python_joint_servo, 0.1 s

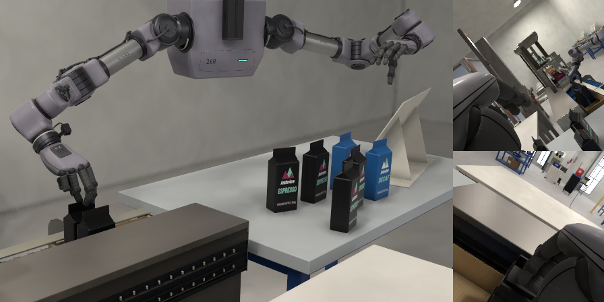R joints 17 63 65 97 -65 -46, 490 -633 904, 12 19 -98, 93 31 17, 21, tips 15 29 124, 22 65 125, 5 65 125, -11 40 65, -27 38 59. L joints 23 73 106 138 -72 -53, 451 332 1154, 15 -55 -82, -21 80 -57, 96, tips 15 12 123, 26 -106 124, 5 -106 125, -16 -106 122, -40 -102 103. Torso joints 426. Base. Camera 1784 -1059 1354, -82 51 -24, 52 85 3
right.servo_j([0.296, 1.092, 1.127, 1.687, -1.131, -0.808])
right.gripper.move(0.021)
right.move_thumb(0.015, 0.029, 0.124)
right.move_index(0.022, 0.065, 0.125)
right.move_middle(0.005, 0.065, 0.125)
right.move_ring(-0.011, 0.040, 0.065)
right.move_little(-0.027, 0.038, 0.059)
left.servo_j([0.404, 1.271, 1.843, 2.407, -1.263, -0.927])
left.gripper.move(0.096)
left.move_thumb(0.015, 0.012, 0.123)
left.move_index(0.026, -0.106, 0.124)
left.move_middle(0.005, -0.106, 0.125)
left.move_ring(-0.016, -0.106, 0.122)
left.move_little(-0.040, -0.102, 0.103)
torso.move(0.426)
base.move(0.000, 0.000, 0.000)

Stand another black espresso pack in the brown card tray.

right.servo_j([0.269, 1.191, 1.226, 1.747, -1.135, -0.709])
right.gripper.move(0.032)
right.move_thumb(0.015, 0.023, 0.124)
right.move_index(0.023, 0.071, 0.125)
right.move_middle(0.005, 0.070, 0.125)
right.move_ring(-0.012, 0.041, 0.065)
left.move_thumb(0.016, 0.012, 0.123)
left.move_index(0.026, -0.105, 0.125)
left.move_ring(-0.016, -0.107, 0.122)
